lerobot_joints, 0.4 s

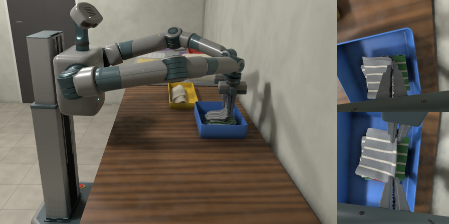R joints 103 8 -109 53 -64 77 -48, 772 -20 89, 3 16 -99, 100 -2 2, 3. L joints 109 12 -120 59 123 -74 -53, 766 92 89, 2 -9 -100, 100 -3 2, 4. Torso joints 568. Base. Camera 494 -1491 676, -2 93 -37, 100 3 2
{"right_j1.pos": 103.0, "right_j2.pos": 7.7, "right_j3.pos": -108.9, "right_j4.pos": 53.2, "right_j5.pos": -63.6, "right_j6.pos": 76.9, "right_j7.pos": -47.6, "right_grip.pos": 2, "left_j1.pos": 108.5, "left_j2.pos": 12.2, "left_j3.pos": -120.3, "left_j4.pos": 59.1, "left_j5.pos": 122.8, "left_j6.pos": -74.1, "left_j7.pos": -53.4, "left_grip.pos": 3, "t1.pos": 567.9, "forward.pos": 0.0, "left.pos": 0.0, "turn_left.pos": 0.0}

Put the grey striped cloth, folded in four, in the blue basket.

{"right_j1.pos": 100.7, "right_j2.pos": 5.7, "right_j3.pos": -109.0, "right_j4.pos": 48.2, "right_j5.pos": -64.3, "right_j6.pos": 76.6, "right_j7.pos": -50.5, "right_grip.pos": 1, "left_j1.pos": 106.2, "left_j2.pos": 11.1, "left_j3.pos": -119.9, "left_j4.pos": 55.5, "left_j5.pos": 121.9, "left_j6.pos": -73.6, "left_j7.pos": -55.2, "left_grip.pos": 0, "t1.pos": 568.0, "forward.pos": -0.2, "left.pos": -0.2, "turn_left.pos": 0.0}
